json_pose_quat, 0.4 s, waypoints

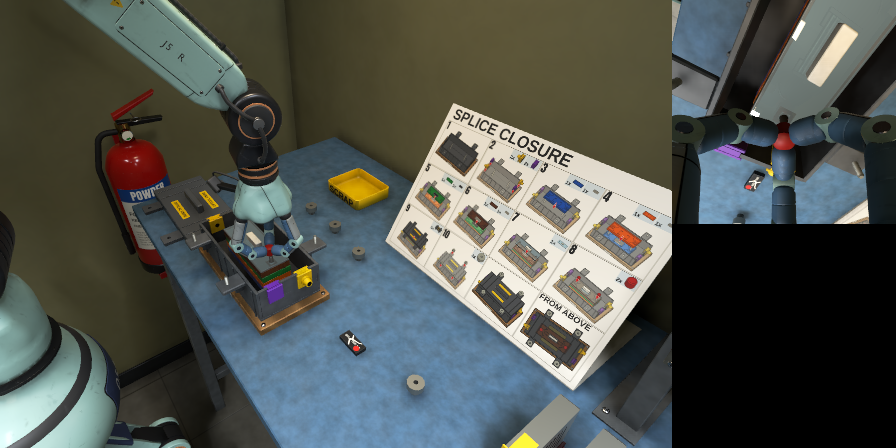R 353 -67 98, 0 0 -100, 100 0 0, 10, tips 0 -14 131, 12 6 132, -11 6 132. Base. Camera 121 -600 581, 46 66 -60, 81 -59 -2
{"arm": {"position": [0.353, -0.067, 0.098], "rotation": [0.002, -0.709, -0.705, 0.000], "gripper": 0.010, "thumb": [0.000, -0.014, 0.131], "index": [0.012, 0.006, 0.132], "middle": [-0.011, 0.006, 0.132]}, "base": [0.000, 0.000, 0.000]}

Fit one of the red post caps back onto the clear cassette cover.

{"arm": {"position": [0.353, -0.067, 0.088], "gripper": 0.000, "thumb": [0.000, -0.005, 0.125], "index": [-0.003, -0.002, 0.121], "middle": [0.003, -0.002, 0.121]}}
